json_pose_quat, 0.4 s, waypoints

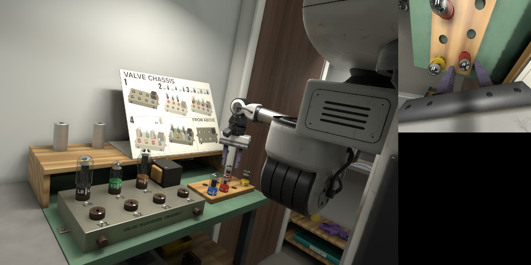R 572 -385 88, 0 0 -100, 95 30 0, 41. Base. Camera 142 474 385, 56 -80 -20, -79 -59 16
{"arm": {"position": [0.572, -0.385, 0.088], "rotation": [0.000, -0.591, -0.806, 0.003], "gripper": 0.041}, "base": [0.000, 0.000, 0.000]}

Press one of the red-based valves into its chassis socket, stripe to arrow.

{"arm": {"position": [0.572, -0.386, 0.053], "rotation": [0.000, -0.591, -0.806, 0.002]}}
